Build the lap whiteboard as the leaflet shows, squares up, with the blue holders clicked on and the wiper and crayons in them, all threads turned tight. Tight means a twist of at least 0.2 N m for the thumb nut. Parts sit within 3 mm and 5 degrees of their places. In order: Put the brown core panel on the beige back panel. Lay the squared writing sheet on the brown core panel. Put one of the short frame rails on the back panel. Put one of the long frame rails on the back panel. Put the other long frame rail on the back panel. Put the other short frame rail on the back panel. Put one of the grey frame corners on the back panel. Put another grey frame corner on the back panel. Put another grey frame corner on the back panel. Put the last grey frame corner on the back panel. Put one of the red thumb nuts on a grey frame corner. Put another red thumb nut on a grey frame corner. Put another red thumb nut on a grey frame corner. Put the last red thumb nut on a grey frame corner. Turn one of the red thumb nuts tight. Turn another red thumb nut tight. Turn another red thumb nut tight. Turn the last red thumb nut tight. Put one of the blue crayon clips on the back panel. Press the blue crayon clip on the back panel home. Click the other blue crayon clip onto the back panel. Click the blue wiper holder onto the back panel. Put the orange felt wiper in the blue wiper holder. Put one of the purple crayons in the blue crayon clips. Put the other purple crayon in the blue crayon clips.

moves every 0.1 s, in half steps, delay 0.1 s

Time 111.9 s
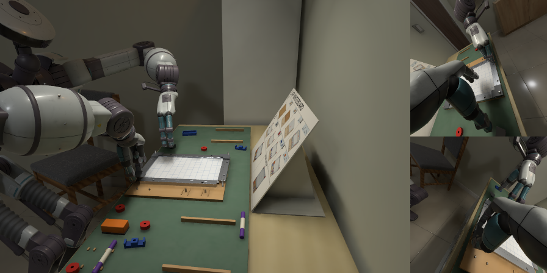C519 R440599452504600501514498599019t522531653i523586654m509555579e372520337 L461589502503600497487504599116t522510653i534373655m509375655e418517634

L532506514500484500500t500488500i500510500m500509500
L543508518500478502500t500491500i500510500m500509500e498490498
L554508523502474502500t500491500i500510500m500511500e498490500
L560508524502470502500t500491500i500510500m500511500e501492496
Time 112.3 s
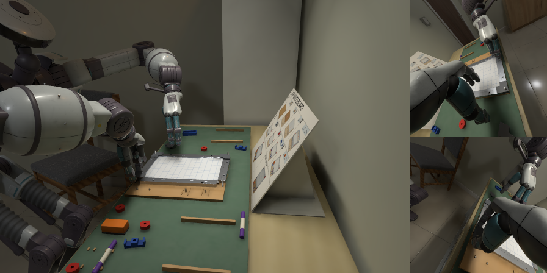C519 R440599452504600501514498599019t522531653i523585654m509555579e372521337 L468590506502600497474503597087t522495654i533387655m509387655e417516635

L564512527502466502500t500490500i500510500m500511500e500496500
L569512529502464500500t500491500i500510500m500511500e503498495
L569512529502464500500t500492500i500511500m500511500e507496491
L564514525500468502500t500491500i500511500m500511500e507492491
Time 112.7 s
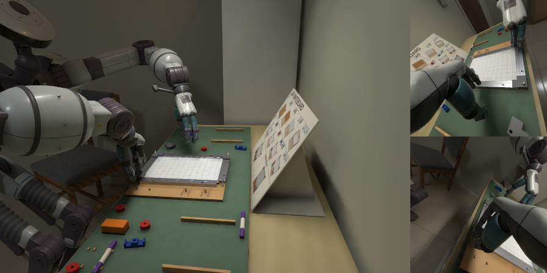C519 R440599452504600501514498599019t522531653i523585654m509555579e372521337 L481592511501600499452501588063t522484654i533400655m509401655e418515634

L558516524500472502500t500492500i500511500m500511500e507498493
L547520520502476500500t500491500i500511500m500511500e507504495
L534522513502482498500t500490500i500506500m500506500e507506495
L519524507500490500500t500490500i500506500m500505500e505502495
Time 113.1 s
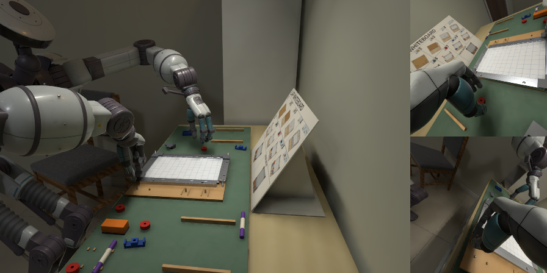C519 R440599452504600501514498599019t522531653i523585654m509555579e372520337 L492596516500600500436500577040t522474654i533413655m509415655e420515632

L508516503500496500500t500498499i500504499m500503499e504504497
L502508502t500499500i500502500m500502500
L500504500t499500500i500501500
Lt500495499i500502499m500502499
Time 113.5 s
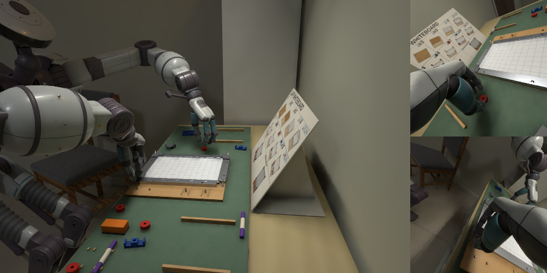C519 R440599452504600501513498599019t522531653i523585654m509555579e372520337 L494598516500600500434500575031t522469653i533417655m509418655e420516632

Lt500498500i500501500m500500499
Lt500498500
hold
Lm500499501
R500500500500500500500
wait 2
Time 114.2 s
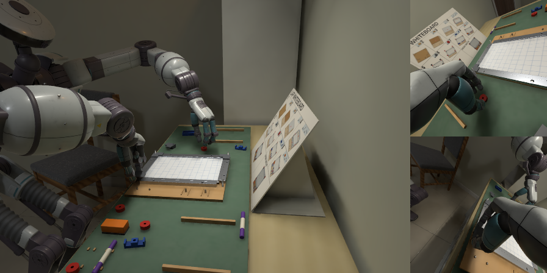C519 R440599452504600502514498599019t522531653i523586654m509555579e372521337 L494599516500600500434500575027t522466653i533418655m509418655e420516632

hold
R500502500t501507499i501494499 L500484500
R500504500t500502500i500499500 L500464500
Rt500499500i500501500 L500436500
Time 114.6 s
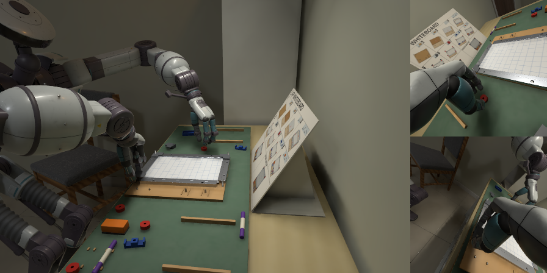C519 R440599452504600502513498599020t521530653i523586654m509555579e372521337 L494596516500600500434500575027t522466653i533418655m509418655e420515632

L499418504500498500500e485468506
R500504500498500500500t500499500i500502500 L490408528500492500500e467472523
L480412557500484500500e448498546
R500504500t500497500i499504500 L469444593500474500500e425526569
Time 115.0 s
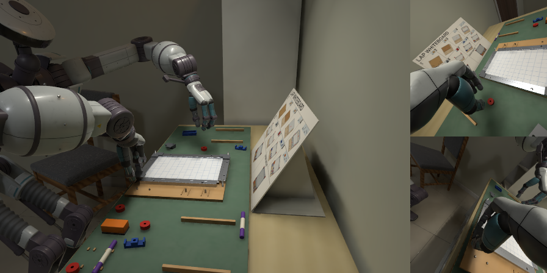C519 R440599452504600502513498599022t521528653i523587654m509555579e372521337 L492578522500600500430500571027t522466653i533418655m509418655e413512637

R500502500i499504500 L462480616500468502500e410546579
R500488500i499504500 L457500627500466502500e400554579
R503470504i499504501 L458502629500466502500
R505454522500502500500i500501501m500499504 L458502629502464500500
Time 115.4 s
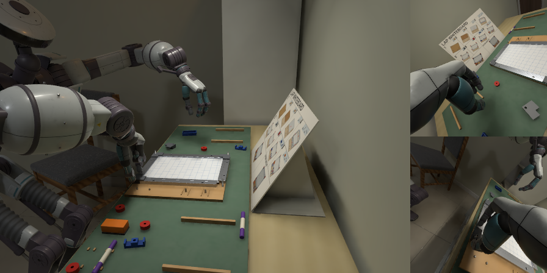C519 R440597452504600501514498599027t521526653i522591654m509555579e372520337 L484575546500600499415501553027t522466653i533418655m509418655e393522653

R510452545500506500500t500499500m500499508e534464525 L455502628502464500500
R521466578498512502500i500499500m500498509e565454543 L455502628502464502500
R529486603498516502500m500500508e590450566 L457504627500466502500
R533498617500516502500m500500506e600450581 L464504618500468502500
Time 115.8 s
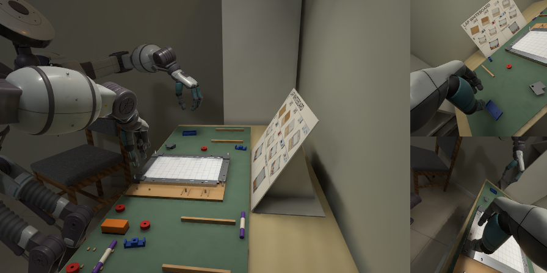C519 R444590466503600500521499598026t521525653i522591655m509553588e384511345 L475575572501600499405501530027t522466653i533418655m509418655e370531664

R531502619500518500500m500500503e597450589 L466506604502472502500
R531498617500518500500m500501503e592450596 L476508572502480502500
R531500617502518500500e587456603 L486514542502488500500
R533500619502518500500e580454606 L496510517502494500500
